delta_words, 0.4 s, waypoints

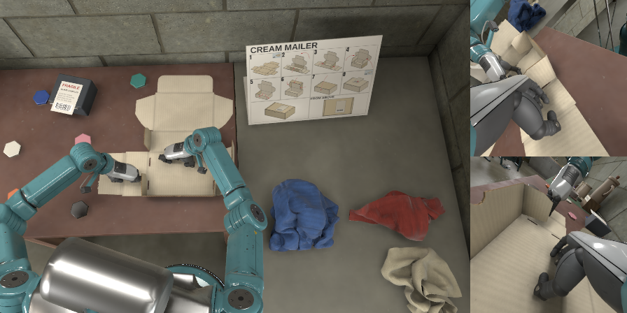R -195 1386 442, -1 99 -11, -99 1 17, 25, tips 16 19 106, 16 75 107, 6 44 74. L -362 1368 379, -18 98 -1, -98 -18 -4, 10, tips 18 -29 106, 18 -64 107, 6 -44 75. Base. Camera 1384, 0 95 32, 100 0 0

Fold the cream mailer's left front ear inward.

R right 2 down 10 near 1 tipright 1 open 4t497499501i498506503m500500500 L right 44 down 3 away 2 cw 4 open 1t500501500i500500500m500500499 B500500500
